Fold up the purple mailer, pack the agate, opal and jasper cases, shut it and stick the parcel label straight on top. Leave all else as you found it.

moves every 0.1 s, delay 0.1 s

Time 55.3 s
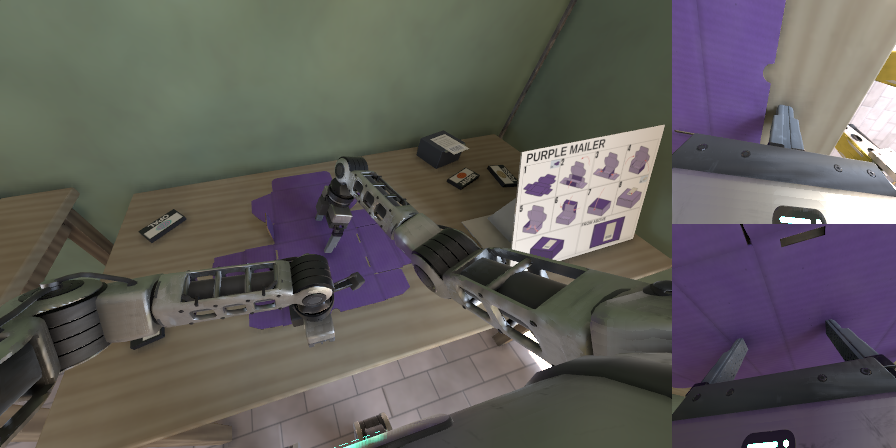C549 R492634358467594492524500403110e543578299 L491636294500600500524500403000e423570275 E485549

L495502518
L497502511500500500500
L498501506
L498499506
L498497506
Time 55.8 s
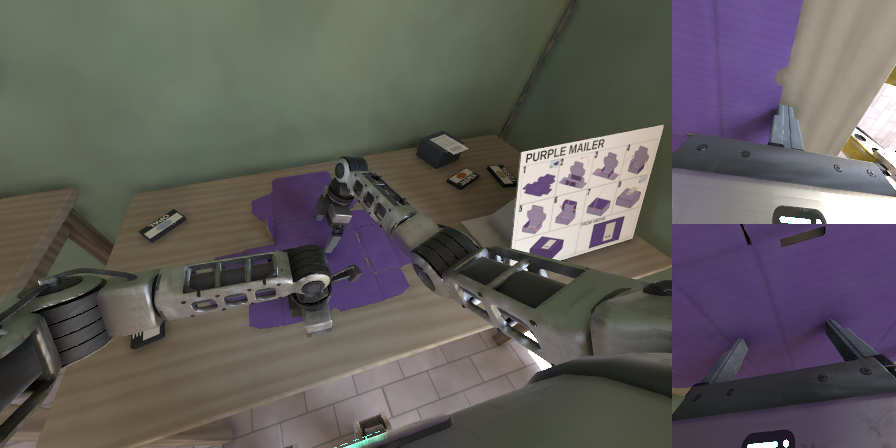C549 R492634358467594492524500403110e542578299 L490636297500600499524499403000e423569275 E485549

L499495505
L499494505505500501500e498494504
L499493506509500502500
L498493506513499503500
L498492507517499504500
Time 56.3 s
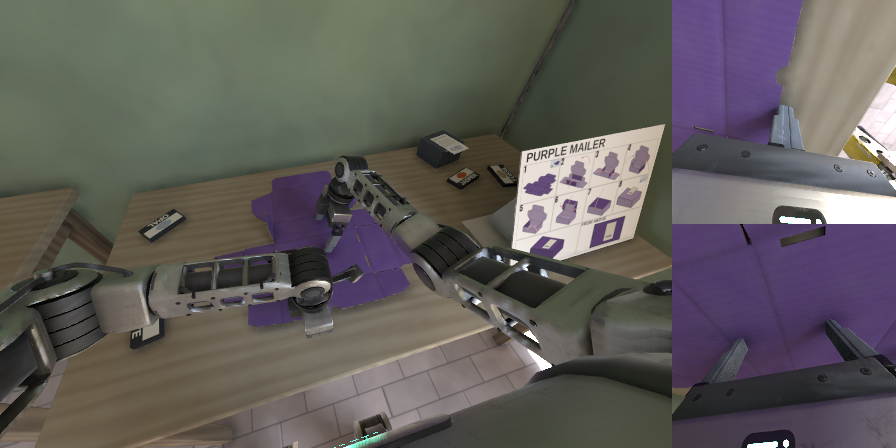C549 R492634358467594492524500403110e543578299 L490633298497599510524511403000e422567276 E485549

L498491508520500505500
L499491509520500505500
L499491510518500504500
L498491512516500503500
L497490515513499501500
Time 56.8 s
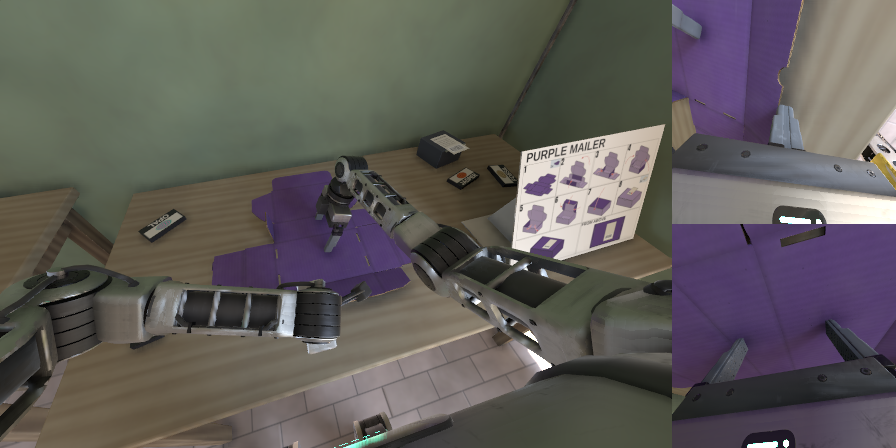C549 R492634359467594492524500403109e543578299 L489628300490590543521544413000e424567277 E485549

L496489518510498500500
L494487522505495496500
L491487527501490491500
L488490530498480486500
L486496532496471482500e484501492
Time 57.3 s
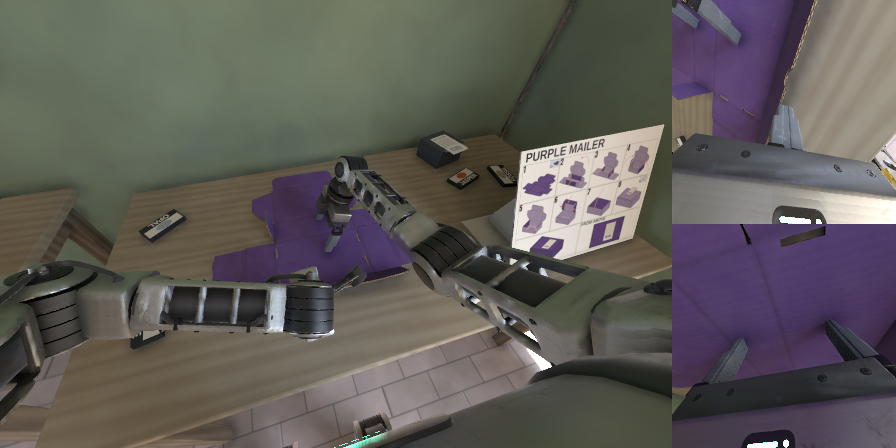C549 R491634359467594492524500403109e542578300 L488621307495589544539543418000e419566277 E485549

R500514496 L483504533494464479500
R500511496 L480513534493459478500
L477525532492456478500
L476535528491455479500
L479543518491458482500
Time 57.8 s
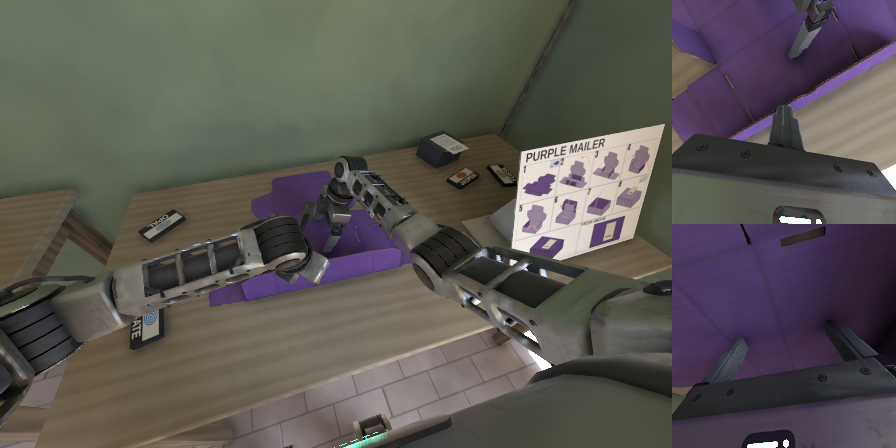C549 R491634358466594492524500403109e542578299 L481622324505593536594508466000e415572270 E485549

L490534515495464484500e507519486
L494520510498472489500e506512491
L493518508499478493500e505510492
L492516507499484496500
L492513506498490498500
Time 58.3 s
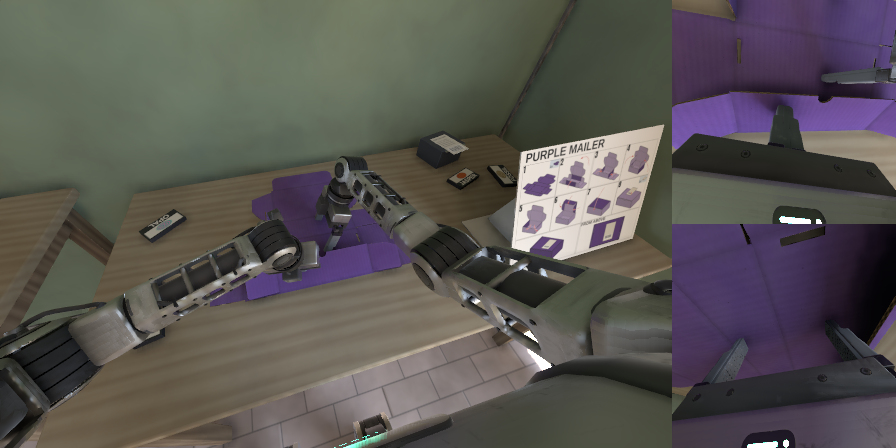C549 R491634359467594492525500403108e542578300 L481628328509592537598486511000e418578265 E485549

L492500505498494500500
L492485504
L492467504499498501500
L495457500
L493462490498499500500
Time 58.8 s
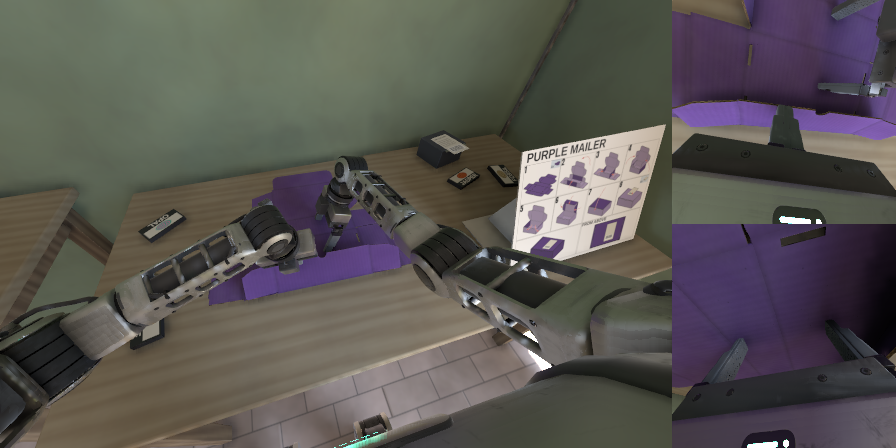C549 R491634358467594492524500403109e543578299 L479616327507593535598486516000e416575267 E485549

L488473479497498499500e483492497
L482487468496498499500
L478499459495498499500
L478504457495497499500
L479504461495497499500
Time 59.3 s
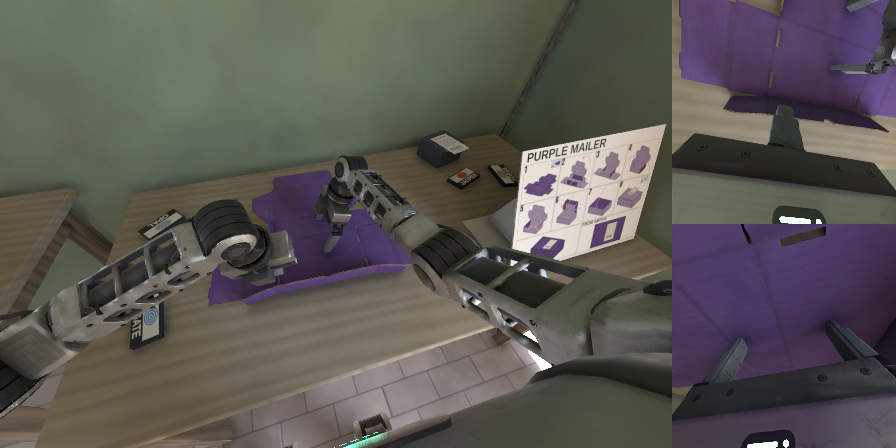C549 R491634358467594492524500403109e543578299 L469609309508595529597486521000e404574258 E485549

L484504470496498500500
L490503481497499500500
L495502491
hold
hold
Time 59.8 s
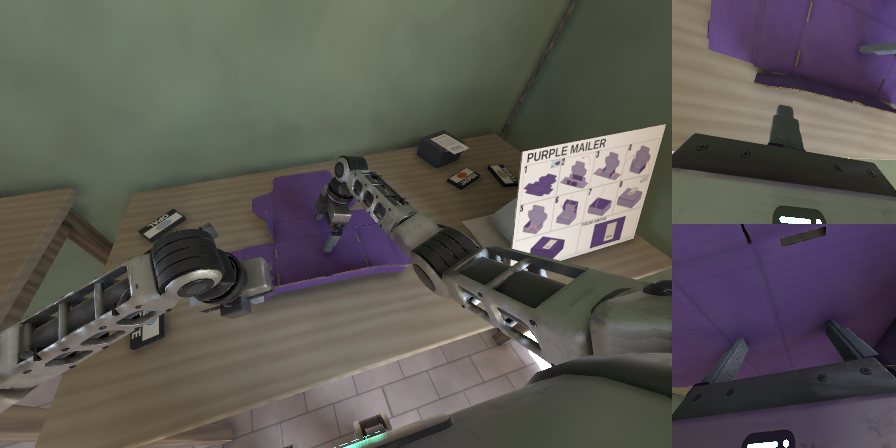C549 R491634358467594492524500403109e543578299 L464610300508596525596486524000e398574251 E485549

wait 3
L500501502
hold
hold
L500501501
hold
L500503501499500500500
L499515503494502498500
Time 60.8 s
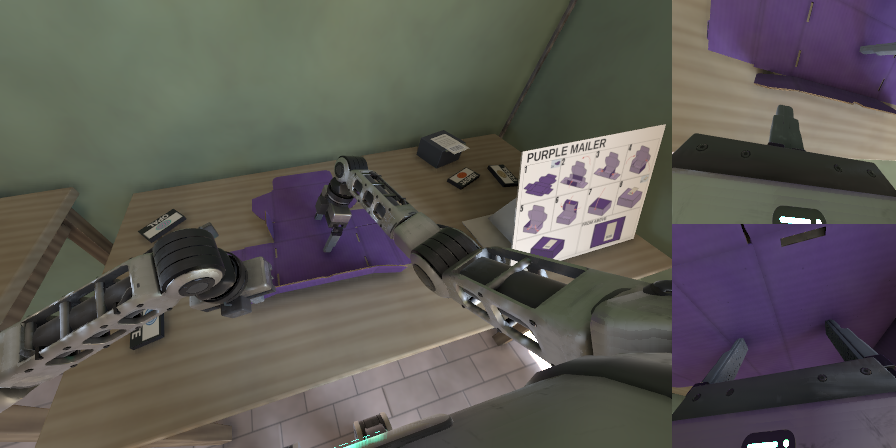C549 R491634358467594492524500403109e543578299 L464611300508596525596486524000e399575251 E485549

L498529505488504497500
L498535504485504497500
L500533501486503497500
L500527500492501498500
L498519502
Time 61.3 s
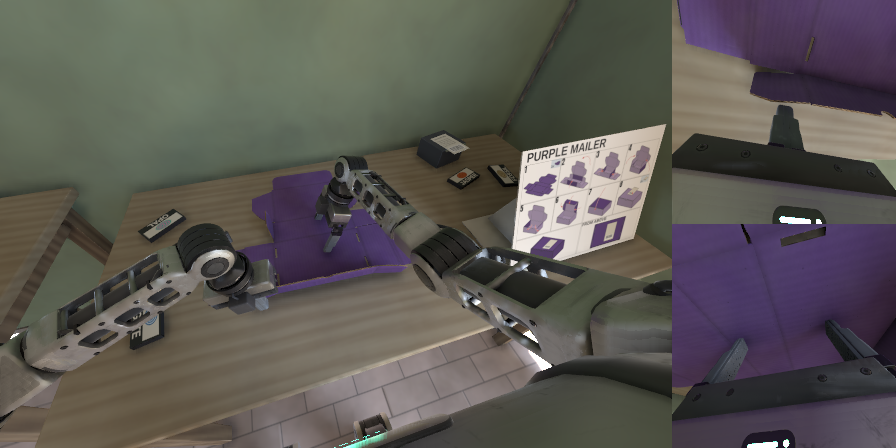C549 R491634358466594492524500403109e543578299 L463627301513599503597487522000e402577252 E485549

L486510509
L475504518e490490501
L475501527
L482500532
L494500534
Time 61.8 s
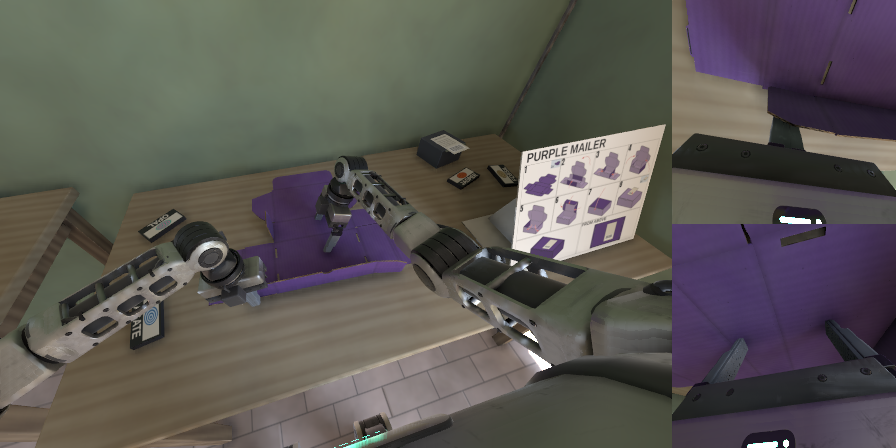C549 R491634358467594492524500403109e543578299 L455630310513599503597486522000e401574254 E485549

L504500535
L516500533
L528501530
L532501520500500500500
L532500510
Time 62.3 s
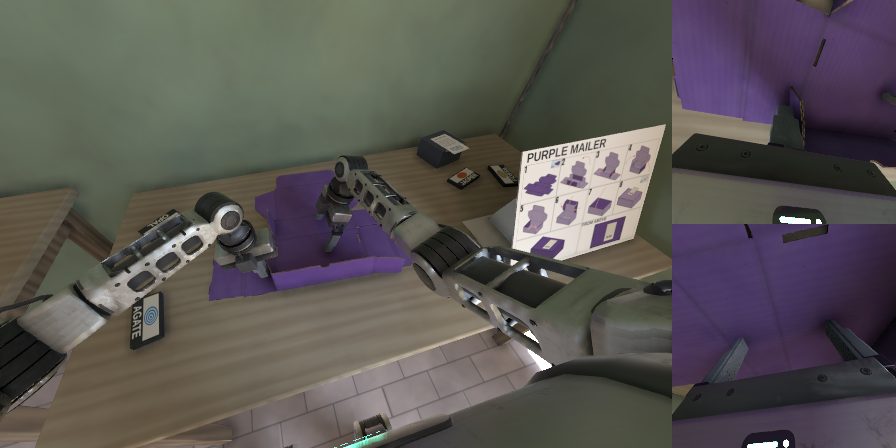C549 R492634358467594492524500403109e543578299 L461630326513599503597486522000e414573267 E485549

L533500498
L533500489
L526501483
L517501482
L508501489
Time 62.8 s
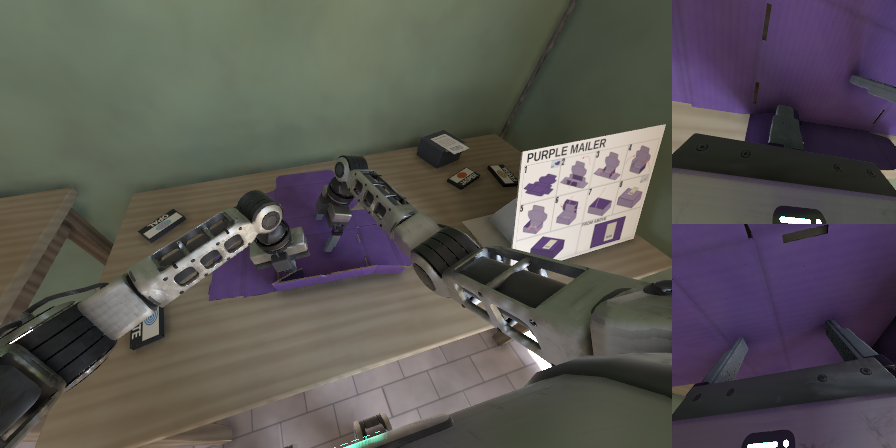C549 R492634358467594492524500403109e543578299 L477629322513599503597487522000e420576268 E485549

L501501498
L491501510
L481501520
L471500520e489490503
R500510496 L465500512e482491498
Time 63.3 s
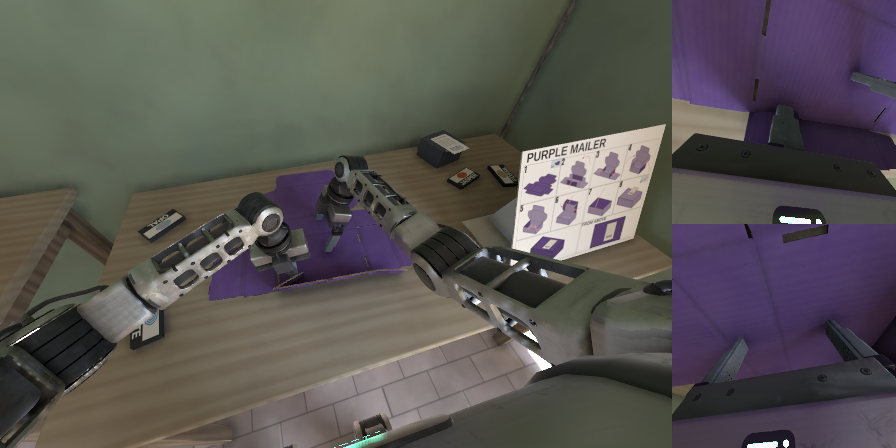C549 R492634358467594492524500403109e543578299 L471629326513599503597486522000e418574269 E485549

R500504496 L464500501
R501497496500499500496 L468498493501500500500
R503487498501496499500 L477486489503500501500
R508478502502492499484 L486472490507499502500
R518479507504483498500 L494460495513498503500
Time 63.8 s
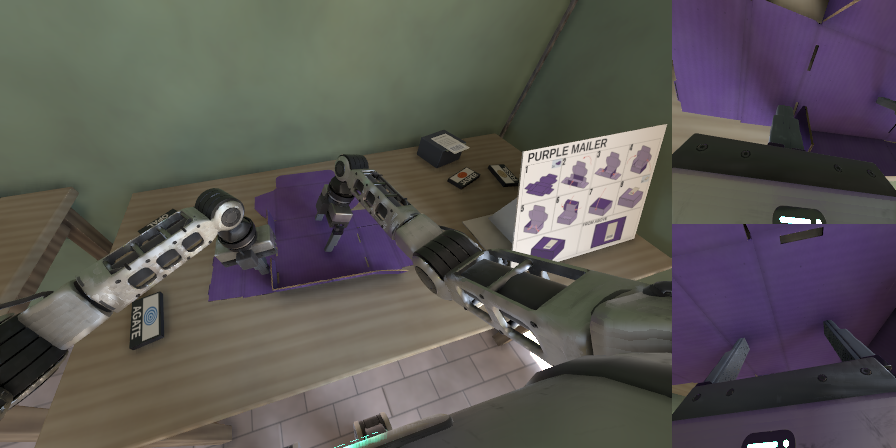C549 R493629357469594491530501405089e545578299 L457623323512599508597486521000e406572262 E485549

R528485510506473497478 L500456500516497504516
R535490513507466496500 L508472505509498504500
R539495515508462495478 L516492510500500502532
R541497516509461495500 L522502515495501502500
R541498516509460495478 L526503517493501503525
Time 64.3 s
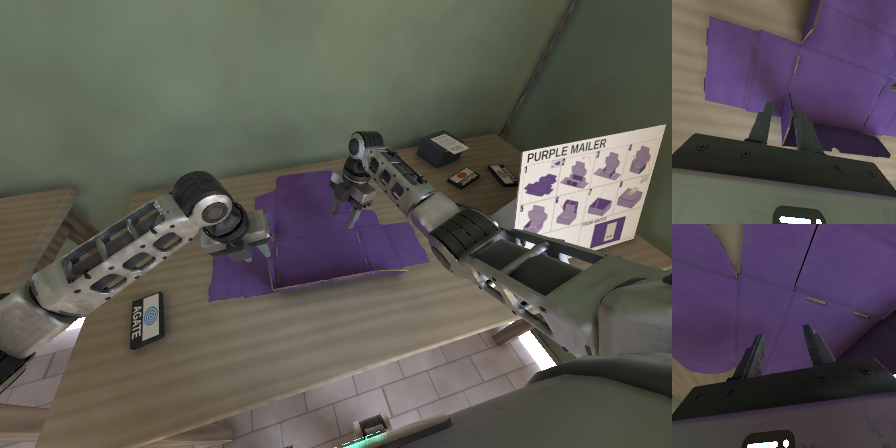C549 R510624363481598489576507436045e553571305 L461611326507598521597488522041e408569266 E485549

R540497516508460494500 L528502518492500503500
R539497517508461494485 L529502518492500502526
R537499516508463495500 L528502518493501502500
R533503514507467496494 L527504517493501503515
R523511511505476497500 L523511515494500502500
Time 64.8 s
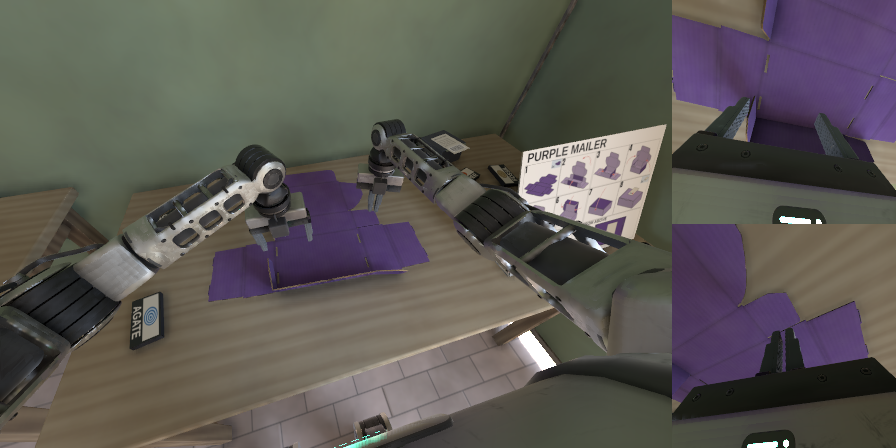C549 R531623372497600496600503503000e562567308 L476612336502600506598497522105e430564280 E485549

R514519506503486498500 L518520512495500501503
R505521502502493499500 L510531507
R501519501 L505538503499500501500
R500515500 L501538501
R500512500 L500531501
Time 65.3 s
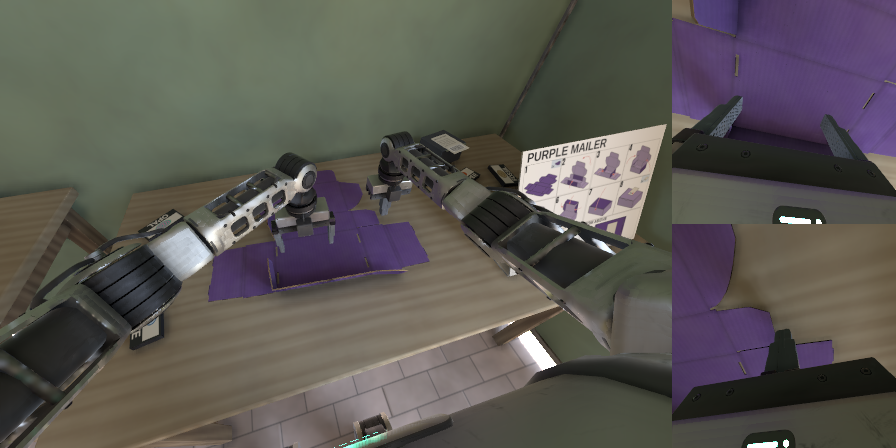C549 R536632374500600500597500522000e561568307 L483627340499600499598501522110e443565281 E485549

R500510499 L500523500
R499508499 L500516500
R500505500 L500511500
L499510499
L499511499
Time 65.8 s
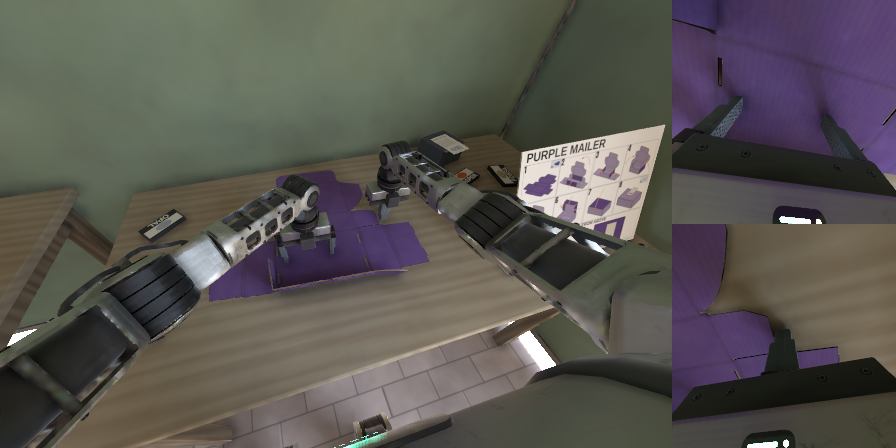C549 R537636375500600501598500522000e560568308 L483635341500600500598500522109e446567281 E485549

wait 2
R495502499499502500500
R491502498499504500500
R491502498
R493502499
R493500499 L500511499500500500500
